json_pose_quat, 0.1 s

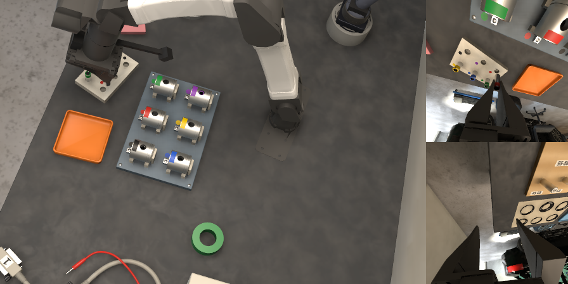R 352 -325 127, 37 19 -91, -30 95 8, 75. L 431 412 70, 23 7 -97, -27 96 0, 11. Camera 129 1020 1205, 4 -44 -89, -92 -37 14
{"right": {"position": [0.352, -0.325, 0.127], "rotation": [0.203, -0.143, 0.966, 0.070], "gripper": 0.075}, "left": {"position": [0.431, 0.412, 0.070], "rotation": [0.118, -0.135, 0.984, 0.019], "gripper": 0.011}}

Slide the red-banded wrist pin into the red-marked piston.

{"left": {"position": [0.399, 0.418, 0.096], "rotation": [0.102, -0.113, 0.988, 0.016], "gripper": 0.001}}
